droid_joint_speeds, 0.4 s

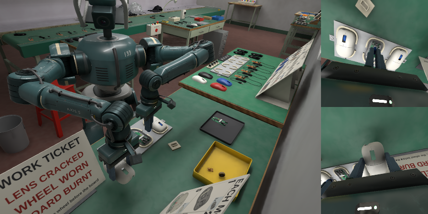R joints 103 20 -101 66 104 -90 20, 566 -122 104, -2 -1 -100, 41 -91 0, 58. L joints 110 22 -103 103 -73 81 -71, 414 41 97, 1 0 -100, 52 -85 0, 6. Torso joints 256. Base. Camera 931 -212 601, -71 41 -57, 46 89 7

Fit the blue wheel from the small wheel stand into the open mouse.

[0.00, 0.00, 0.00, 0.00, 0.00, 0.00, 0.00, 0.62, -0.12, -0.08, -0.04, 0.03, -0.13, -0.09, -0.15, 0.95, 0.000, 0.000, 0.000, 0.000]
